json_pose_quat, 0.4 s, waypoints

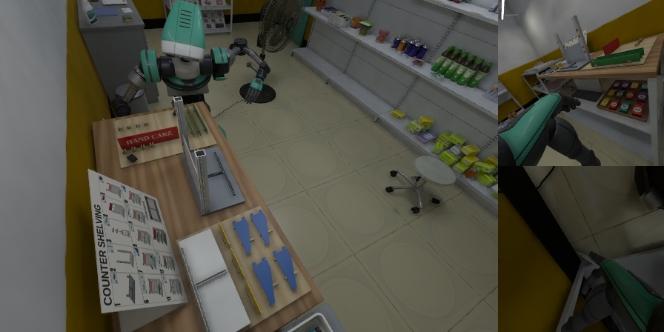R 273 -435 279, 55 -82 -11, -7 9 -99, 96, tips 15 -12 123, 26 143 98, 5 55 119, -18 145 97, -40 123 85. L 343 346 761, 12 -40 -91, -85 43 -30, 96, tips 15 12 123, 21 -106 124, 4 -106 125, -13 -107 122, -28 -104 102. Base. Camera 1565 -96 1582, -61 26 -75, 29 95 9
{"right": {"position": [0.273, -0.435, 0.279], "rotation": [0.192, -0.220, 0.712, -0.639], "gripper": 0.096, "thumb": [0.015, -0.012, 0.123], "index": [0.026, 0.143, 0.098], "middle": [0.005, 0.055, 0.119], "ring": [-0.018, 0.145, 0.097], "little": [-0.040, 0.123, 0.085]}, "left": {"position": [0.343, 0.346, 0.761], "rotation": [0.050, 0.493, -0.844, 0.207], "gripper": 0.096, "thumb": [0.015, 0.012, 0.123], "index": [0.021, -0.106, 0.124], "middle": [0.004, -0.106, 0.125], "ring": [-0.013, -0.107, 0.122], "little": [-0.028, -0.104, 0.102]}, "base": [0.000, 0.000, 0.000]}

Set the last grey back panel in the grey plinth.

{"right": {"rotation": [0.192, -0.220, 0.713, -0.638], "gripper": 0.082, "thumb": [0.016, -0.012, 0.123], "index": [0.024, 0.132, 0.109], "middle": [0.005, 0.037, 0.105], "ring": [-0.016, 0.133, 0.108], "little": [-0.034, 0.117, 0.092]}}
